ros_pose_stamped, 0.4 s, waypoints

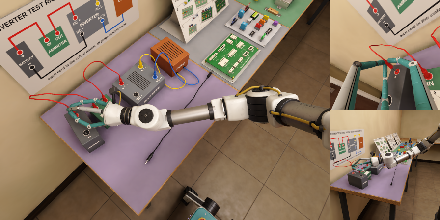R 729 33 152, 85 49 -19, -2 -33 -94, 7, tips 0 -7 198, 14 7 200, -6 4 198. Base. Camera 267 91 819, 28 -37 -88, -76 -65 3
pose: {position: {x: 0.7289, y: 0.0325, z: 0.1524}, orientation: {x: -0.716, y: 0.289, z: -0.392, w: 0.500}}
gripper: {position: 0.0074}
thumb: {thumb_x: 0.0000, thumb_y: -0.0071, thumb_z: 0.1982}
index: {index_x: 0.0141, index_y: 0.0073, index_z: 0.2001}
middle: {middle_x: -0.0061, middle_y: 0.0041, middle_z: 0.1983}
base: {forward: 0.0000, left: 0.0000, turn_left: 0.000}

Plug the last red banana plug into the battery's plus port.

pose: {position: {x: 0.7305, y: 0.0327, z: 0.1522}, orientation: {x: -0.715, y: 0.289, z: -0.393, w: 0.500}}
gripper: {position: 0.0000}
thumb: {thumb_x: 0.0010, thumb_y: -0.0002, thumb_z: 0.1960}
index: {index_x: -0.0049, index_y: -0.0047, index_z: 0.1921}
middle: {middle_x: 0.0009, middle_y: 0.0061, middle_z: 0.1963}
